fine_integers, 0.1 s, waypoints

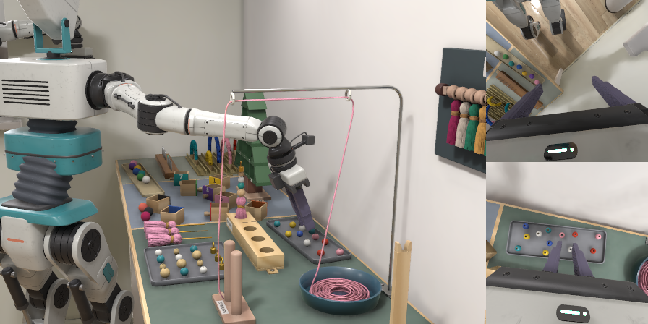R -64 -843 57, 26 -28 -92, -77 -63 -3, 27. L 420 180 289, 0 0 -100, 0 100 0, 128. Base. Camera -1427 -1182 548, 91 34 -23, 35 -94 0
-6400,-84309,5718,26615,-12695,5443,2658,42006,18019,28893,-11,31415,-14,12800,0,0,0

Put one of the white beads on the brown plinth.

-7083,-85262,4832,25945,-13290,5325,2658,42000,18090,28895,-13,31414,-5,12800,68,0,-2
